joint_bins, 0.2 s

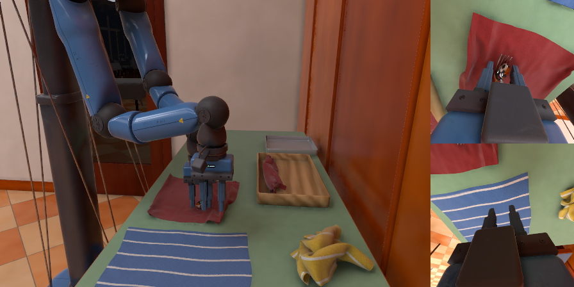R joints 21 11 94 0 -105 -111, 473 -370 109, 0 0 -100, 100 0 0, 30. L joints -52 34 44 0 -77 -34, 413 -203 24, 0 0 -100, -100 -8 0, 40. Torso joints 728. Base. Camera 568 -1043 468, -12 95 -29, 99 13 -1

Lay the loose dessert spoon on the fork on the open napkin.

128 128 128 128 128 128 83 128 125 138 128 121 128 107 128 128 128 128
